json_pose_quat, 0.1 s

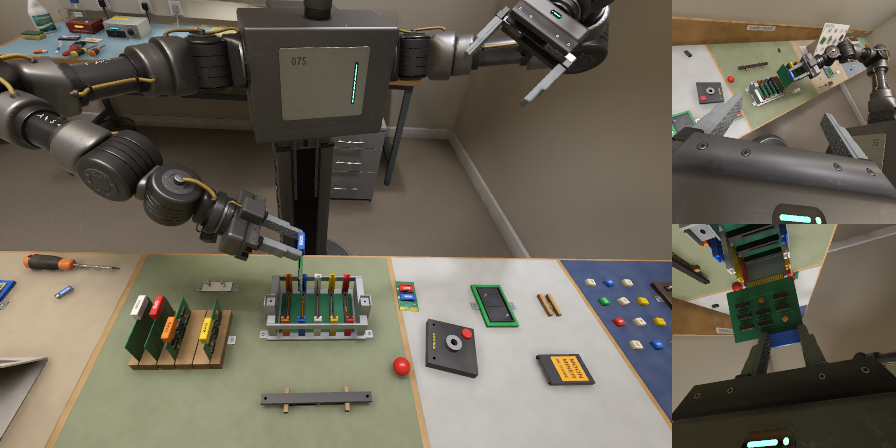R 507 -156 212, 22 84 -50, -97 26 0, 39. L 451 198 472, 26 -77 -58, -79 -51 33, 110. Base. Camera 873 -222 639, -66 26 -71, 29 95 7
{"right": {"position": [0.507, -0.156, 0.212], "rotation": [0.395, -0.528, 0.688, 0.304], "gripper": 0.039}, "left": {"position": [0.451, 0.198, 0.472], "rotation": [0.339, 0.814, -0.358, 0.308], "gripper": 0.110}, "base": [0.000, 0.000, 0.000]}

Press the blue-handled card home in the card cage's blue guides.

{"right": {"position": [0.508, -0.155, 0.203], "gripper": 0.029}, "left": {"position": [0.452, 0.198, 0.471]}}
